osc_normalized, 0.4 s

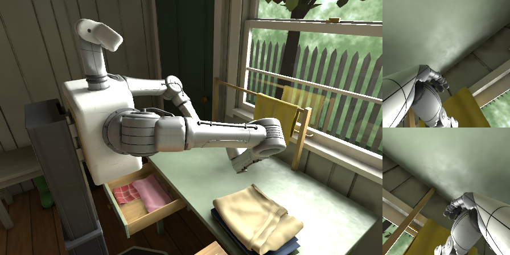R 788 -129 964, 96 2 28, 28 1 -96, 69, tips 12 8 134, 25 93 135, 6 94 135, -12 94 132. L 789 57 964, 96 -5 28, -28 2 96, 68, tips 12 -9 135, 25 -93 136, 7 -93 135, -11 -94 132. Base. Camera -82 -755 1598, 48 75 -46, 84 -55 -2

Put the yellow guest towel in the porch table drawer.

[0.165, -0.032, -0.019, -0.001, -0.075, 0.016, -0.33, 0.000, 0.000, 0.000, 0.000, 0.000, 0.000, 0.000, 0.000, 0.000, 0.000, 0.000, 0.000, 0.163, 0.065, -0.032, -0.002, -0.075, -0.005, -0.33, 0.000, 0.000, 0.000, 0.000, 0.000, 0.000, 0.000, 0.000, 0.000, 0.000, 0.000, 0.000, 0.000, 0.000, 0.000]
